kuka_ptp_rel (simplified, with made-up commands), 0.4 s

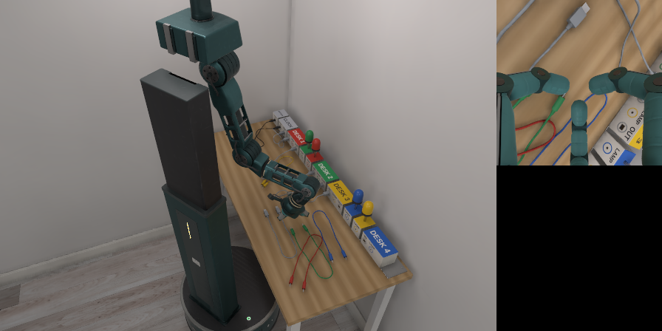R joints 80 9 74 -10 -110 -74, 177 -244 91, 43 30 -85, 89 -31 33, 24, tips 0 -20 137, 18 10 136, -18 10 136. Torso joints 839. Base. Camera -718 -800 1287, 56 49 -67, 63 -77 -4

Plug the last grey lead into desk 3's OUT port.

PTP_REL {A1 -4.45, A2 2.02, A3 -10.02, A4 -1.35, A5 3.26, A6 -3.41}
GRIP(23.7)
